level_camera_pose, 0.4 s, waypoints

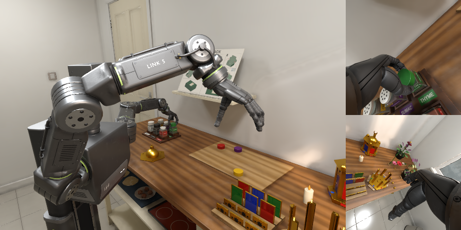R 151 192 534, 0 100 0, 96 0 -28, 81, tips 13 -10 103, 18 89 104, 3 90 105, -11 90 102, -24 88 86. L -26 539 1565, -1 100 -1, -78 -1 -63, 40, tips 14 -12 104, 20 -65 105, 5 -66 105, -8 -34 51, -17 -33 47. Base. Camera 1491, -1 29 96, 100 5 0
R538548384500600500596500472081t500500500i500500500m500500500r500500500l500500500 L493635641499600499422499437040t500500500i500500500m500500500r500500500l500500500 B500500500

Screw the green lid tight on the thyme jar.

L494635641500600499402500482026t500487498i499506499m500507499r500500498l500499497
